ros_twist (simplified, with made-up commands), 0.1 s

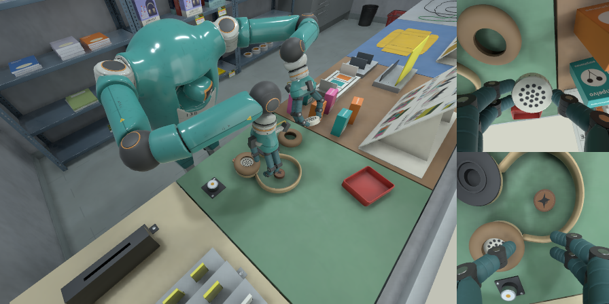R 526 -51 78, 1 -1 -100, 98 -20 1, 43, tips 0 -31 145, 12 30 146, -12 30 147. L 526 206 97, 51 -4 -86, 25 96 10, 43, tips 0 31 145, 12 -30 146, -12 -29 146. Base. Camera 775 -363 578, -54 41 -74, 68 73 -10

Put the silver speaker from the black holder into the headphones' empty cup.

right_twist: {linear: {x: -0.133, y: -0.194, z: 0.003}, angular: {x: 0.00, y: 0.00, z: 0.00}}
right_gripper: {position: 0.043}
right_thumb: {thumb_x: 0.000, thumb_y: 0.000, thumb_z: 0.000}
right_index: {index_x: 0.000, index_y: 0.000, index_z: 0.000}
right_middle: {middle_x: 0.000, middle_y: 0.000, middle_z: 0.000}
left_twist: {linear: {x: 0.000, y: 0.000, z: 0.000}, angular: {x: 0.00, y: 0.00, z: 0.00}}
left_gripper: {position: 0.028}
left_thumb: {thumb_x: 0.000, thumb_y: 0.000, thumb_z: 0.000}
left_index: {index_x: 0.000, index_y: 0.000, index_z: 0.000}
left_middle: {middle_x: 0.000, middle_y: 0.000, middle_z: 0.000}
cmd_vel: {linear: {x: 0.000, y: 0.000}, angular: {z: 0.00}}
